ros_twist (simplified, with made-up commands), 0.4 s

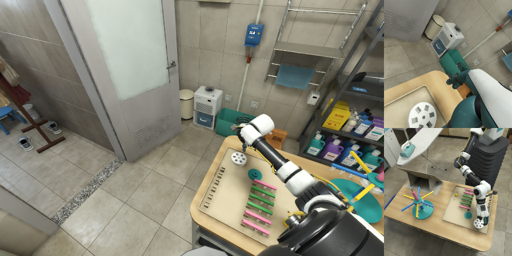R 453 -564 161, -1 0 -100, 88 -48 -1, 94, tips 15 -8 124, 24 102 125, 6 102 125, -10 41 66, -21 39 59. Base. Head -30 42. Camera 64 -48 790, 64 -37 -67, -50 -87 0

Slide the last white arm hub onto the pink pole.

twist: {linear: {x: -0.015, y: -0.014, z: -0.063}, angular: {x: 0.00, y: -0.01, z: 0.02}}
gripper: {position: 0.094}
thumb: {thumb_x: 0.000, thumb_y: 0.000, thumb_z: 0.000}
index: {index_x: 0.000, index_y: 0.000, index_z: 0.000}
middle: {middle_x: 0.000, middle_y: 0.000, middle_z: 0.000}
ring: {ring_x: 0.000, ring_y: 0.000, ring_z: 0.000}
little: {little_x: 0.000, little_y: 0.000, little_z: 0.000}
cmd_vel: {linear: {x: 0.000, y: 0.000}, angular: {z: 0.000}}
head: {pan: 0.00, tilt: 0.00}
